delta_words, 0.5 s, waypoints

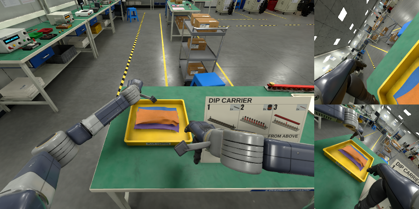R 122 431 256, -4 100 8, -9 -9 99, 96, tips 15 -12 123, 21 104 125, 4 106 125, -13 106 122, -28 103 103. L -117 492 628, -21 86 46, -20 42 -88, 96, tips 15 12 123, 21 -105 124, 4 -106 125, -12 -107 122, -28 -103 103. Base. Head 0 43. Camera 613, 0 68 73, 100 0 0

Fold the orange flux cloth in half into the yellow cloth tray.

R right 0t500500500i500502500m500500500r500500500l500501500 L left 17 up 56 near 191 tipnear 14 tipright 7t500500500i500500500m500500500r500500500l500498500 B500500500 E501500
